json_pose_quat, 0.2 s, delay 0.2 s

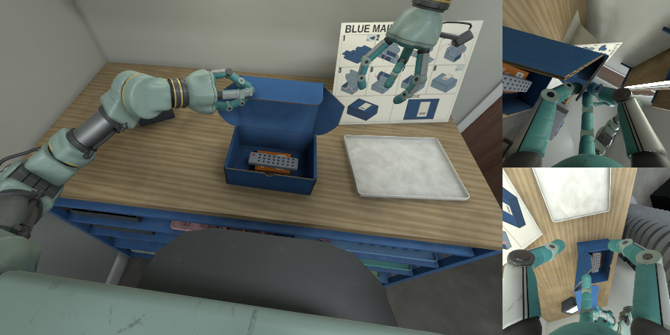R 575 -231 1110, -21 11 -97, -80 54 24, 74, tips 0 -45 147, 39 23 147, -39 23 147. L 559 79 1083, 53 -80 -28, 76 31 57, 6, tips 0 10 146, 10 -10 148, -9 -3 146. Base. Head 7 55. Camera 98 9 1430, 57 7 -82, 13 -99 0
{"right": {"position": [0.575, -0.231, 1.110], "rotation": [0.070, 0.467, -0.876, -0.098], "gripper": 0.074, "thumb": [0.000, -0.045, 0.147], "index": [0.039, 0.023, 0.147], "middle": [-0.039, 0.023, 0.147]}, "left": {"position": [0.559, 0.079, 1.083], "rotation": [0.593, 0.579, 0.550, -0.104], "gripper": 0.006, "thumb": [0.000, 0.010, 0.146], "index": [0.010, -0.010, 0.148], "middle": [-0.009, -0.003, 0.146]}, "base": [0.000, 0.000, 0.000], "head": [0.128, 0.959]}

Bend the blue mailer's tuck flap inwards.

{"right": {"position": [0.575, -0.230, 1.111], "thumb": [0.000, -0.044, 0.147]}, "left": {"position": [0.551, 0.103, 1.122], "rotation": [0.497, 0.489, 0.679, -0.230], "gripper": 0.065, "thumb": [0.000, 0.047, 0.145], "index": [0.036, -0.022, 0.147], "middle": [-0.037, -0.021, 0.147]}, "head": [0.130, 0.958]}
